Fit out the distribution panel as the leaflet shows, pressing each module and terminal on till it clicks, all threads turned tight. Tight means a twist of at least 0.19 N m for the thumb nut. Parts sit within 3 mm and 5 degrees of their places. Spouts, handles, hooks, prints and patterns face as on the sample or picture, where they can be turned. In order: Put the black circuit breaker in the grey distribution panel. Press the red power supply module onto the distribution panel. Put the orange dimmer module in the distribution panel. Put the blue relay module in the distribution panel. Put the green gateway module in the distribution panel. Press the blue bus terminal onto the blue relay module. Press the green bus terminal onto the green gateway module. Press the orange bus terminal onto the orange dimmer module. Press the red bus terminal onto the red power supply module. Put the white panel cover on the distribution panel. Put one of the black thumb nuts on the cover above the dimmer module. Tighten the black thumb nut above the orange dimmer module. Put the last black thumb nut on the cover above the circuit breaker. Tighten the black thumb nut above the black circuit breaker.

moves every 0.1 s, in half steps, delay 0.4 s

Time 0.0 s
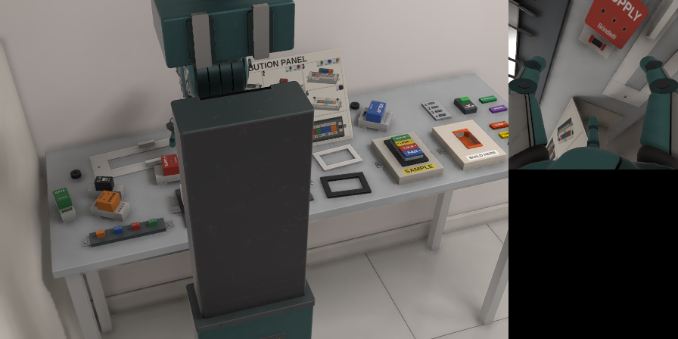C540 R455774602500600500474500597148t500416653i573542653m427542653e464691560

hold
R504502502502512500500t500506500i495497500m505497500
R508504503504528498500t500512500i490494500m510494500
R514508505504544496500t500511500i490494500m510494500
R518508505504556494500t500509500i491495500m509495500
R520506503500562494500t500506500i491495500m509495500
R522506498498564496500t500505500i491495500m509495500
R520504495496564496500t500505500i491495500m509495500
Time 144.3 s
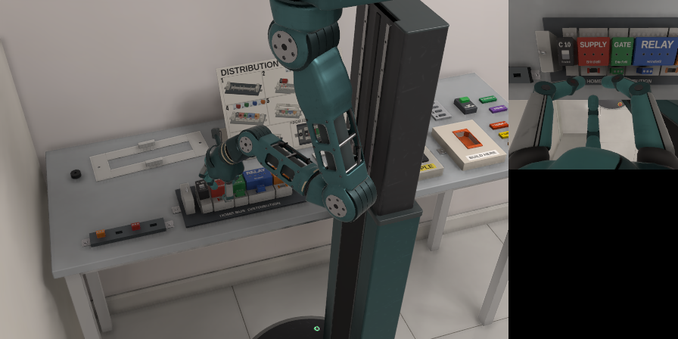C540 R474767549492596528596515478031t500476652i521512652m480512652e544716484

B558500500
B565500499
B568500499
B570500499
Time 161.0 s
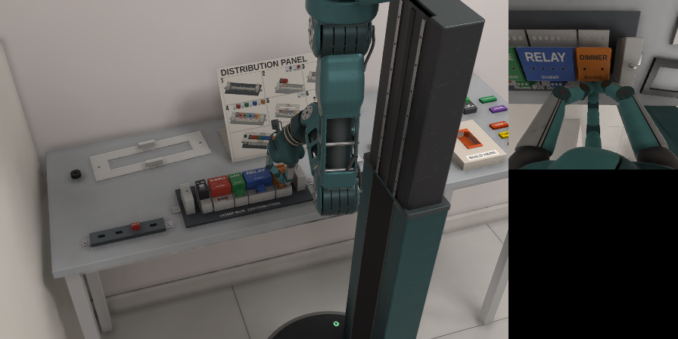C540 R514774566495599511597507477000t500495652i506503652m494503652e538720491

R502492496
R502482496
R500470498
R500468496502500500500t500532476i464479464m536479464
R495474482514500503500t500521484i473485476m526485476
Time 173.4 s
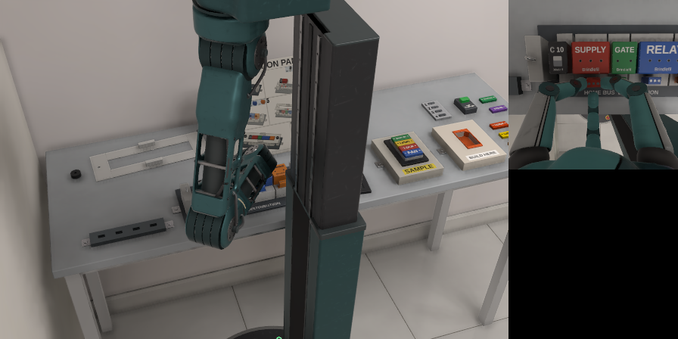C540 R475775552489591540596521480020t500481652i518510652m487507650e474715465

R496508500
hold
R500502500
R500500500
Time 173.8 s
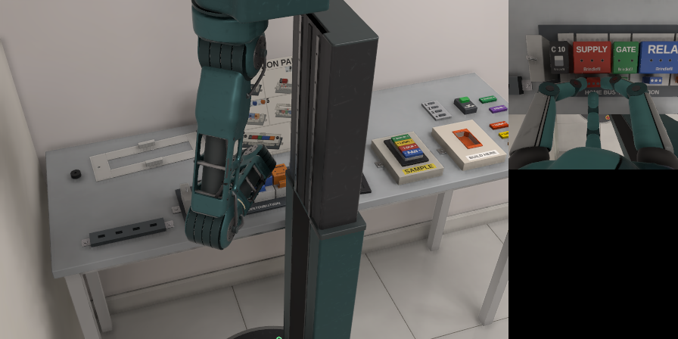C540 R474775552489591540596521480020t500481652i518510652m487507650e474715465

hold
hold
R500502500500498500500
R500504500
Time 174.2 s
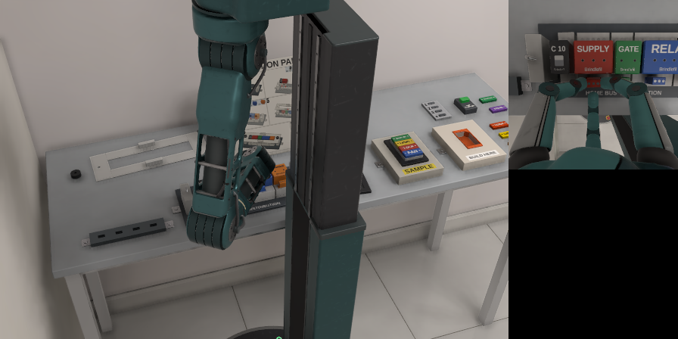C540 R474776552489591540596521480020t500481652i518510652m487507650e475715465

R500506500
R500506500
R500506500
R500504500
hold
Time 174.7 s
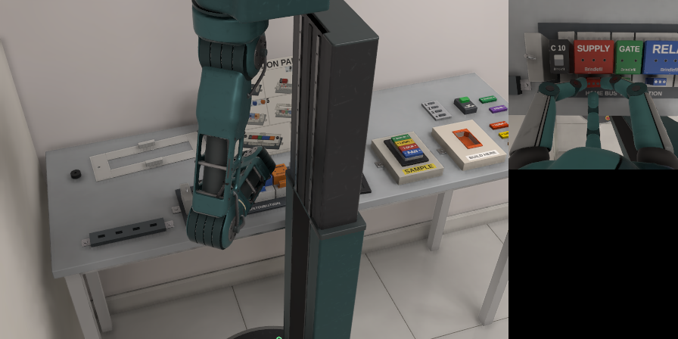C540 R474777552488591540596521481020t500481652i518510652m487507650e475716465

hold
hold
Rt500502499i497499499
Rt500499500i499500500
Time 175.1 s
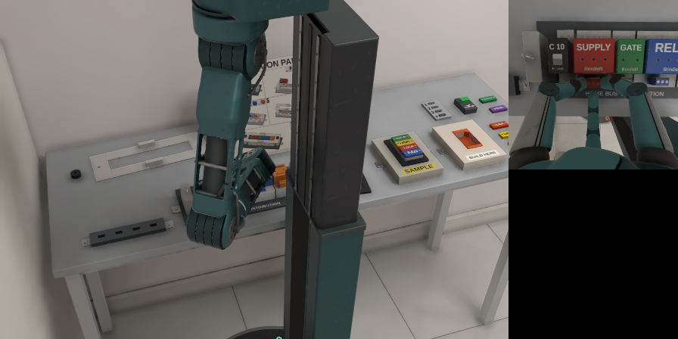C540 R474778552488591540596521481020t500481652i518510652m487507650e475716465

Ri501501500m499501500
Rt500499500i502501500m498501500
Rt500498500i502501500m497502500
Ri502501500
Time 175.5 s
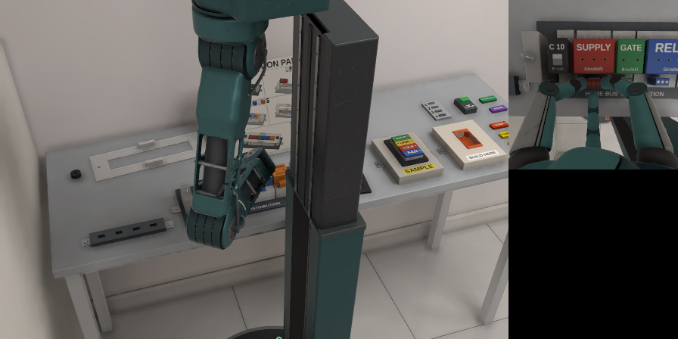C540 R474778552488591540596521481020t500480652i518510652m487507650e475716465

Rt500498500
Ri500500499m497502501
R500498500i499500500m496502502
R500494500
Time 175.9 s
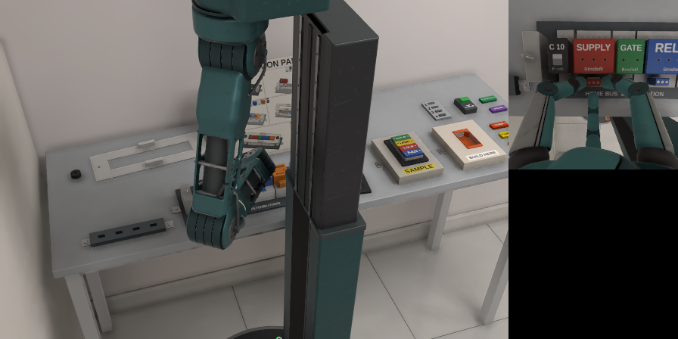C540 R474778552488591540596521481025t500478653i520512652m485509650e475716465

R500486502494500498500i500500501
R498480506482500495500m498501501
R497476512467500490500t500505500i496498500m504498500
R495480516453500487500
R497486516459500487500t500505500i495497500m505497500
